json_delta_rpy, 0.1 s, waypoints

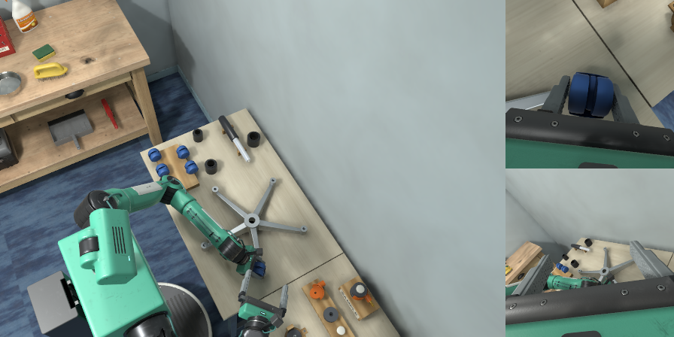R 429 -246 531, 66 71 -22, 64 -70 -32, 110. L 527 -94 45, 42 -42 -80, -71 -71 0, 55. Base. Camera 182 -493 1781, 28 41 -87, 86 -51 4

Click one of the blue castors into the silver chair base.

{"right": {"position": {"x": 0.8, "y": -0.5, "z": -0.6}, "rotation": {"roll": -0.1, "pitch": -0.1, "yaw": 0.0}}, "left": {"position": {"x": -0.6, "y": 0.6, "z": 1.1}, "rotation": {"roll": -0.5, "pitch": 0.1, "yaw": 0.1}, "grip": 0.64}, "base": {"forward": 0.0, "left": 0.4, "turn_left": 0.0}}
